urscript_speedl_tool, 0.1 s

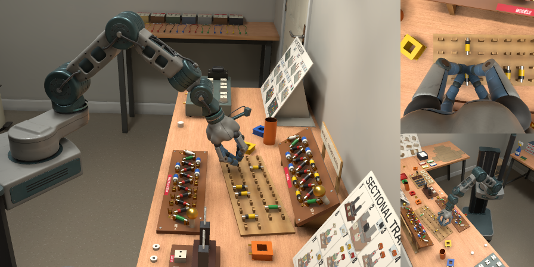R 129 735 1335, 45 89 5, -55 32 -77, 8, tips 0 -10 152, 7 0 151, 0 16 156, -18 0 156. Base. Camera 794, 1 44 90, 100 -1 0

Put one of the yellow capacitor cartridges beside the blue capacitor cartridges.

speedl(in_tool([0.020, -0.022, -0.063, -0.03, -0.08, -0.18]), a=5)
rq_move(255)
set_thumb([0.000, 0.000, 0.000])
set_index([0.000, 0.000, 0.000])
set_middle([0.000, 0.000, 0.000])
set_ring([0.000, 0.000, 0.000])
set_base([0.000, 0.000, 0.00])
